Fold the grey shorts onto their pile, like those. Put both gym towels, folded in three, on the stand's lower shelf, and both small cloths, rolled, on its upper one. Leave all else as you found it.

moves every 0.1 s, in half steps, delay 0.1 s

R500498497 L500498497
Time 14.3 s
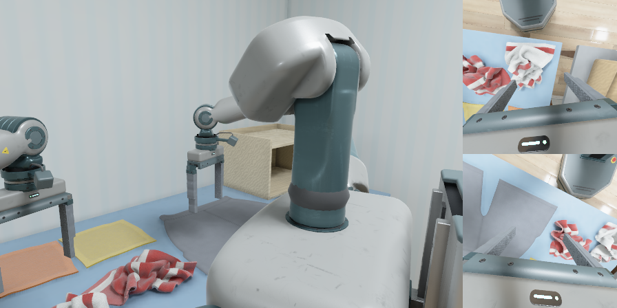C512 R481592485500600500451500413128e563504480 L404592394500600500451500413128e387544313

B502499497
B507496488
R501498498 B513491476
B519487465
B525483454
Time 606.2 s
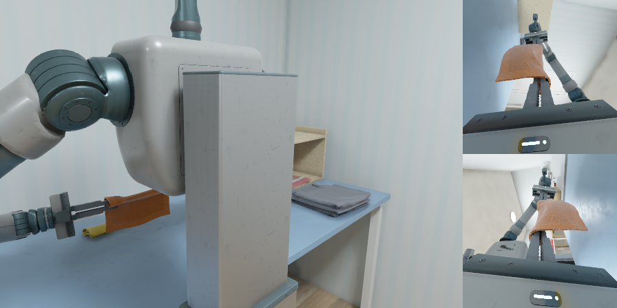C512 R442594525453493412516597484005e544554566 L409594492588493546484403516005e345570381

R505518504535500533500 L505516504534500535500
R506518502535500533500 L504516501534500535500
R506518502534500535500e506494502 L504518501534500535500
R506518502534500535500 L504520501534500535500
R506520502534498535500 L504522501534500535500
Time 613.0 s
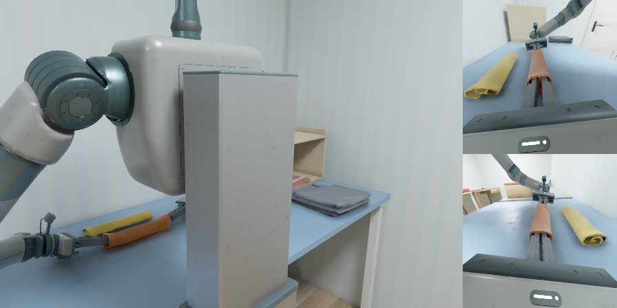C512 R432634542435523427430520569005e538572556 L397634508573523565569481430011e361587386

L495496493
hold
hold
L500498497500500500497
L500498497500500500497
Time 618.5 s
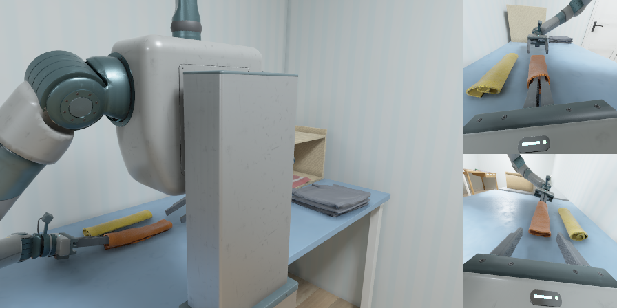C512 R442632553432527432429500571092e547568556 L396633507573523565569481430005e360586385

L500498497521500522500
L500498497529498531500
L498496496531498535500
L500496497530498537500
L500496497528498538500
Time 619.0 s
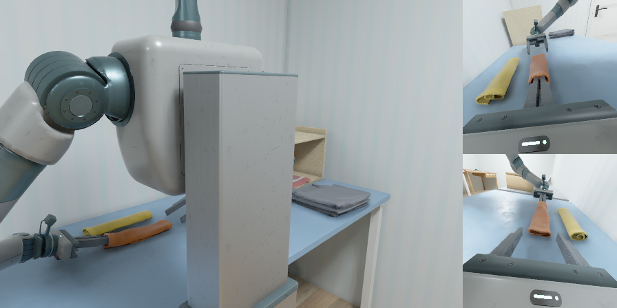C512 R442632553432527432429500571092e547568556 L396633507568525569570504429005e362587382

L500496497528498538500
L500496497528500538500
L500494497527500540500
L500494497527500540500
L501494496526502541500
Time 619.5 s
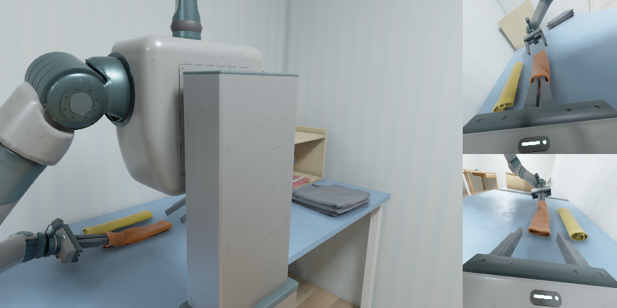C512 R442632553432527432429500571092e547568556 L396632507560529574565536433005e364588376

L501494496525502543500
L501494496523504542500
L501494496523504542500e497494485
L501494496522506543500
L501494496522506543500
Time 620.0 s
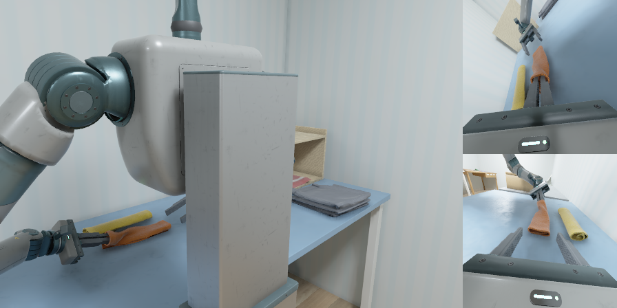C512 R442632553432527432429500571092e547568556 L396632506553533579549564441005e365588371

L502494497522508543500
L502496497522508543500
L502496497522510543500
L501496496522510543500
L502496497523510542500
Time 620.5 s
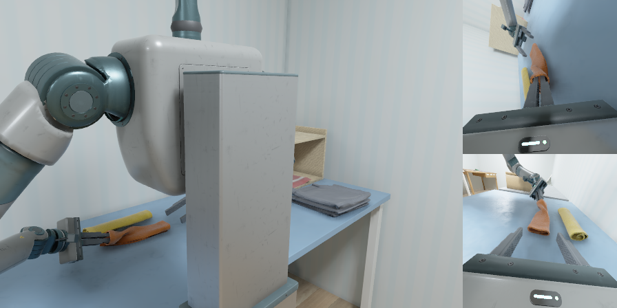C512 R442632553432527432429500571092e546568556 L396631506547536581522584450005e365587369

L502496497523512542500
L502496497523512542500
L501496496523514542500
L501496496523514542500
L501498496522514540500
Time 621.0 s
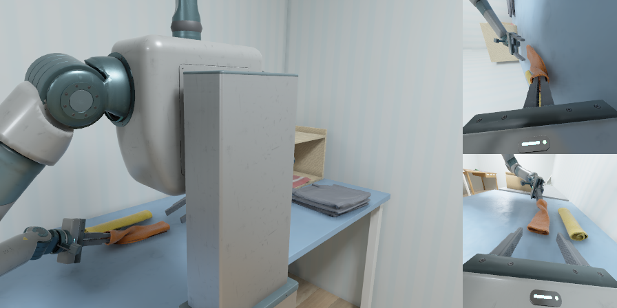C512 R442632553432527432429500571092e546568556 L397631506543536583492593464005e366587367

L502498497516510528500
hold
hold
hold
hold
L498498499494496488500
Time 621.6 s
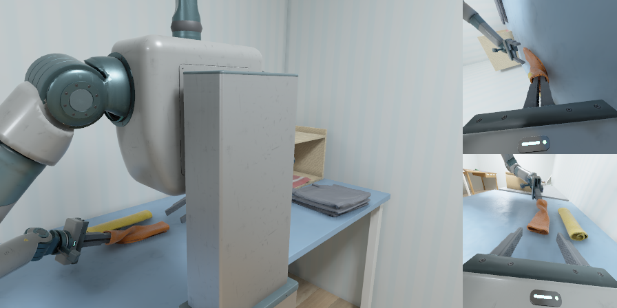C512 R442632553432527432429500571092e546568556 L397630505542535584476593473005e367588366

L498498499486492476500
L498498499482488465500
L500500500478486460500
L500500500477486458500
L499500502477486458500
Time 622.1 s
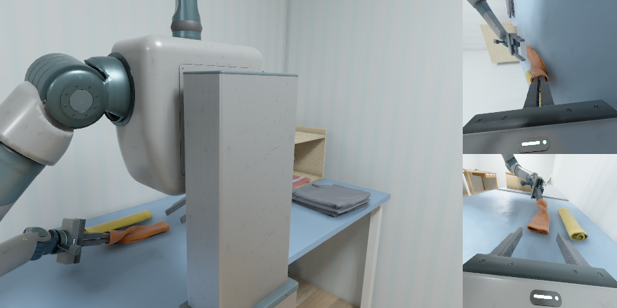C512 R442632553432527432429500571092e546568556 L397631506543536583496592462005e366588367

L497500500477488458500
L497500500478488457500
L497500500478490457500
L497500500478490457500
L499500502480492458500
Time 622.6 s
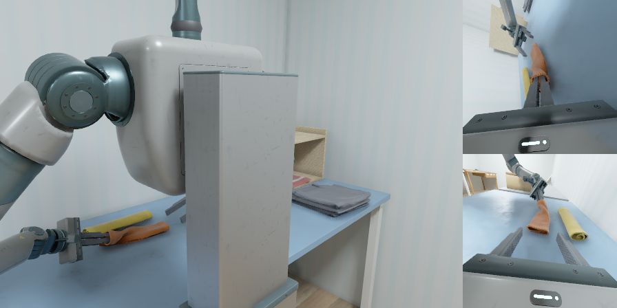C512 R442632553432527432429500571092e546568556 L396631506547535581527582449005e365587369

L500502500480492458500
L500502500479494455500
L500502500479494455500
L499502502478496457500
L499502502477496458500
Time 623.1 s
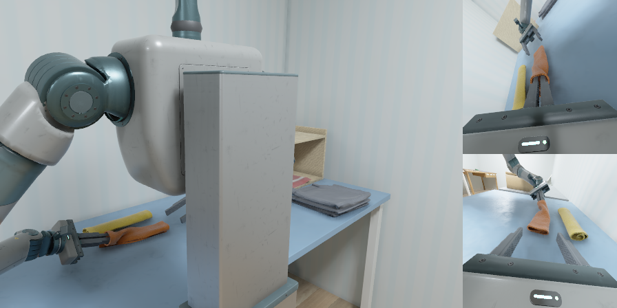C512 R442632553432527432429500571092e547568556 L396632507553532578550563441005e365588372

L498502503476498460500
L499502502476498460500
L497502500473498460500
L497500500472500462500
L496500502472500462500
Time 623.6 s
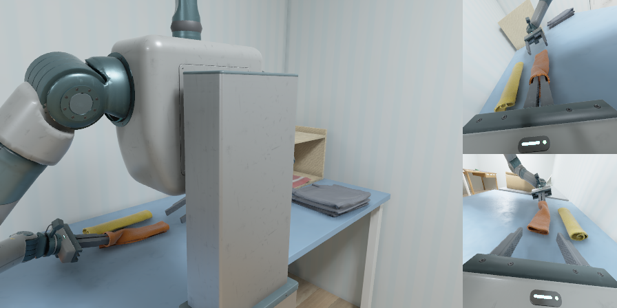C512 R442632553432527432429500571092e547568556 L395633507561528574567531433005e364588376

L498502503470502463500
L498502503470502463500
L499500502470502463500
L498500503469502465500
L496500502468502467500
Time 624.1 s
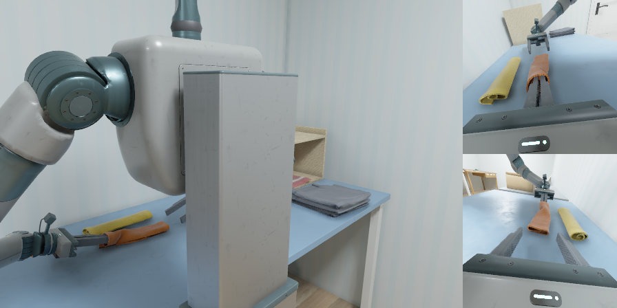C512 R442632553432527432429500571092e547568556 L395633508569526567570498429005e361587383

L496498502467502468500
L496498502464502468500
L496496502461500472500
L496498502460500473500
L495496503458500476500
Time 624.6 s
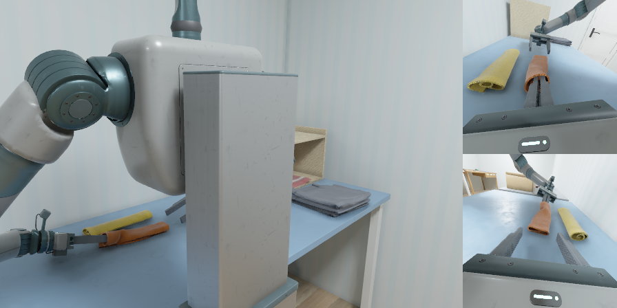C512 R442632553432527432429500571092e547568556 L394633509576525560565465433005e358584390

L496496502456500478500
L496496502454498481500e466466537
L496496502455496482500
L496496502468496489500
L497496500482498493500
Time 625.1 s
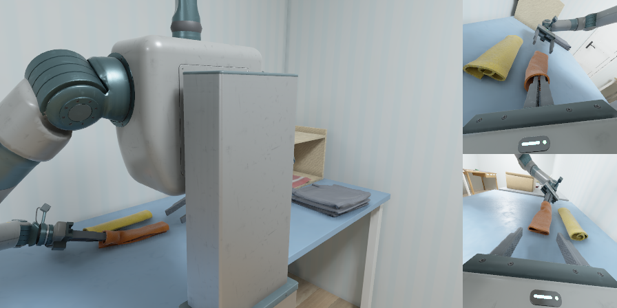C512 R442632553432527432429500571092e547568556 L393633510579531553559437449005e352579397

hold
hold
hold
R492492478511502506494e516492500
R484486459520504511500e532488495
R478482444526506516500e544488489
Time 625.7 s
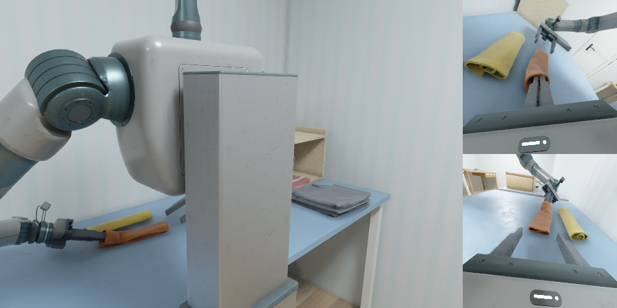C512 R442631552432528432429499571092e547567556 L392632510579533551558434453005e351577398

R476482440526508516494
R471486441520506513500
R465492441511504509494
R462500442
R464504446502500501494
